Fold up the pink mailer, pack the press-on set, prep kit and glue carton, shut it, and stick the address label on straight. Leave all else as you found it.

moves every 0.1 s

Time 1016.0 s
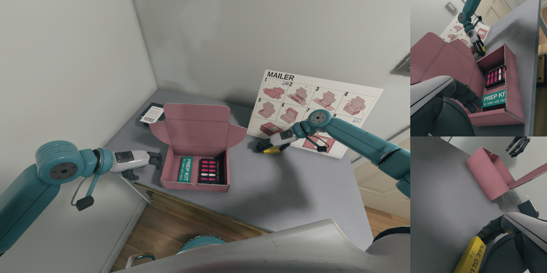C552 R575642344499598517400500493084t515498625i521597625m504597625e618575276 L453615303503599512415509447060t515491624i521416625m504416625e388591233

Rt500504500i500496500m500495500
Rt500504500i500495500m500495500
Rt500505500m500495500
Ri500496500m500495500
Rt500504500i500495500m500495500
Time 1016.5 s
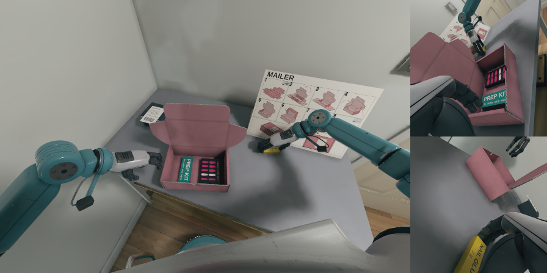C552 R575642344499598517400500493073t515503624i521591625m504591625e618575276 L453615303503599512415509447060t515491624i521416625m504416625e388591233

Rt500499500i501500500m500501500
Rt500504500i500499500m500499500
Rt500509501i500497501
Rt500512500i499494500m500496499
R500495500i500493500
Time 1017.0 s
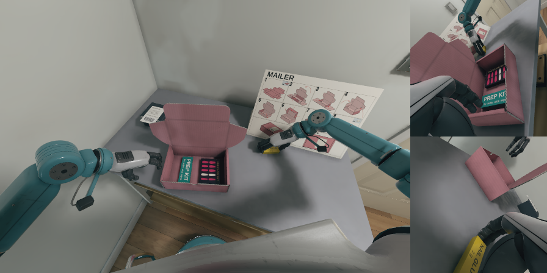C552 R575642344499598517400500493070t515505625i521590625m504591625e618575276 L453615303503599512415509447060t515491624i521416625m504416625e388591233

R500485500
R500472500m500496500
R500462500
R500466500
R500483500
